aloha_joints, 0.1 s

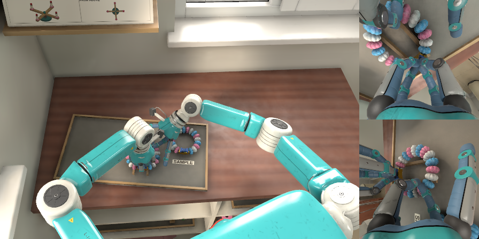R joints 69 21 -52 63 99 -65 125, 542 43 54, -7 73 -68, 7 -68 -73, 0, tips 0 -6 122, 86 0 116, 0 5 122, -86 0 117. L joints 86 38 -75 90 -91 86 -46, 486 105 62, 1 0 -100, -42 -91 0, 4, tips 0 9 123, 6 0 121, 0 -9 123, -7 0 122. Torso joints 369. Base. Camera -18 250 1080, 50 -28 -82, -43 -90 4
[1.495, 0.664, -1.317, 1.569, -1.593, 1.494, -0.807, 0.03, 0.000, 0.009, 0.123, 0.006, 0.000, 0.121, 0.000, -0.009, 0.123, -0.007, 0.000, 0.122, 1.203, 0.371, -0.906, 1.098, 1.734, -1.126, 2.175, 0.00, 0.000, -0.006, 0.122, 0.086, 0.000, 0.116, 0.000, 0.005, 0.122, -0.086, 0.000, 0.117, 0.369, 0.000, 0.000, 0.000]

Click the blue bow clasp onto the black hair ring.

[1.472, 0.649, -1.334, 1.550, -1.609, 1.475, -0.816, 0.03, 0.000, 0.009, 0.124, 0.010, 0.000, 0.124, 0.000, -0.009, 0.123, -0.010, 0.000, 0.124, 1.206, 0.366, -0.904, 1.084, 1.737, -1.130, 2.167, 0.00, 0.000, -0.004, 0.121, 0.086, 0.000, 0.116, 0.000, 0.002, 0.120, -0.090, 0.000, 0.113, 0.368, 0.000, 0.000, 0.000]
